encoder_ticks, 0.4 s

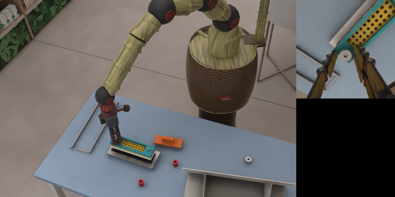R joints 53 40 28 67 0 44 16, 442 -555 107, -1 0 -100, 93 36 -1, 42. Torso joints 409. Base. Camera 1523 -297 1489, -69 -5 -72, 1 100 -8
2656,2506,2370,2811,2044,2553,2229,42,409,0,0,2048

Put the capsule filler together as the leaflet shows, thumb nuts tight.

2633,2437,2379,2866,2043,2559,2162,46,409,0,0,2048
